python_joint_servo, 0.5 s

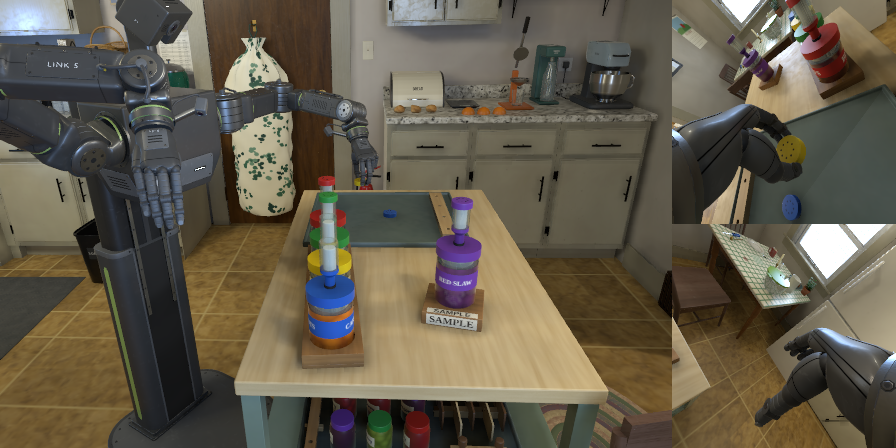R joints 157 54 -141 117 87 -81 88, 478 -307 1185, 0 0 -100, 79 -62 0, 81, tips 13 -10 103, 18 89 104, 3 90 105, -11 90 102, -24 88 86. L joints 91 106 -96 117 106 -53 -32, 375 422 1003, 0 1 -100, -81 59 1, 34, tips 13 -15 104, 20 -62 105, 6 -62 105, -9 -35 48, -18 -35 43. Torso joints 746. Base. Camera 1059 -750 1447, -51 77 -39, 84 54 -2
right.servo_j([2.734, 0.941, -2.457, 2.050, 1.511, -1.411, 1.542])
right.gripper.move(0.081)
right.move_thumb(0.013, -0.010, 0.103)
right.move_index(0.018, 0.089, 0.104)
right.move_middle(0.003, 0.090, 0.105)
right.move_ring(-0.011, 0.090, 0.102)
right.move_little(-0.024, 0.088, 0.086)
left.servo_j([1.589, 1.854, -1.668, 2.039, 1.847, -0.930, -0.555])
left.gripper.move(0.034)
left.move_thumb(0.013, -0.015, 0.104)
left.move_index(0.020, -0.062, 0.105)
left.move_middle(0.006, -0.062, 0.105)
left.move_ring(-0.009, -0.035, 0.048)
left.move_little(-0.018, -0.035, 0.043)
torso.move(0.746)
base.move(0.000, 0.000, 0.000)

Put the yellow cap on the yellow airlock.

right.servo_j([2.735, 0.943, -2.457, 2.051, 1.511, -1.411, 1.542])
left.servo_j([1.598, 1.492, -1.525, 2.113, 1.609, -0.983, -0.004])
left.gripper.move(0.020)
left.move_thumb(0.014, -0.032, 0.101)
left.move_index(0.019, -0.054, 0.104)
left.move_middle(0.005, -0.054, 0.103)
left.move_ring(-0.009, -0.036, 0.047)
